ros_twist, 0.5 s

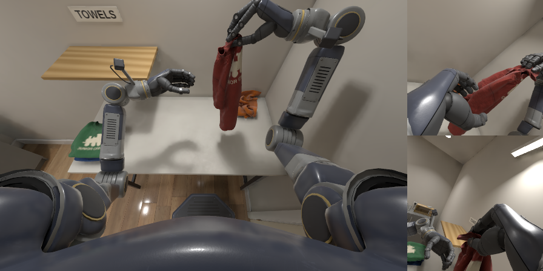R 502 -75 511, 6 80 -60, 32 55 77, 0, tips 14 37 125, 21 50 125, 4 49 126, -13 47 122, -27 49 109. L 494 52 372, -23 -97 -10, -97 23 0, 50, tips 15 -14 125, 21 -79 126, 4 -80 125, -13 -80 122, -27 -82 109. Base. Head 0 60. Camera 101 0 694, 50 0 -87, 0 -100 0

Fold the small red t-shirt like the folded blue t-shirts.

right_twist: {linear: {x: 0.000, y: 0.020, z: 0.000}, angular: {x: -0.01, y: 0.00, z: 0.36}}
right_gripper: {position: 0.000}
right_thumb: {thumb_x: 0.000, thumb_y: 0.000, thumb_z: 0.000}
right_index: {index_x: 0.000, index_y: 0.000, index_z: 0.000}
right_middle: {middle_x: 0.000, middle_y: 0.000, middle_z: 0.000}
right_ring: {ring_x: 0.000, ring_y: 0.000, ring_z: 0.000}
right_little: {little_x: 0.000, little_y: 0.000, little_z: 0.000}
left_twist: {linear: {x: -0.002, y: 0.015, z: 0.024}, angular: {x: -0.02, y: 0.00, z: -0.04}}
left_gripper: {position: 0.051}
left_thumb: {thumb_x: 0.000, thumb_y: 0.000, thumb_z: 0.000}
left_index: {index_x: 0.000, index_y: 0.000, index_z: 0.000}
left_middle: {middle_x: 0.000, middle_y: 0.000, middle_z: 0.000}
left_ring: {ring_x: 0.000, ring_y: 0.000, ring_z: 0.000}
left_little: {little_x: 0.000, little_y: 0.000, little_z: 0.000}
cmd_vel: {linear: {x: 0.000, y: 0.000}, angular: {z: 0.000}}
head: {pan: 0.00, tilt: 0.00}
